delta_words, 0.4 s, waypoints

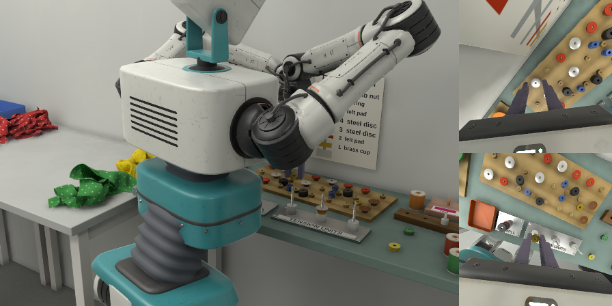R 160 473 1228, 0 100 0, 92 0 -38, 21. L 172 533 1493, 3 100 4, 23 3 -97, 38. Base. Camera 585, 0 33 95, 100 0 0

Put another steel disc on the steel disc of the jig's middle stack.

R left 3 down 10 near 8 close 6 L right 0 B500500500
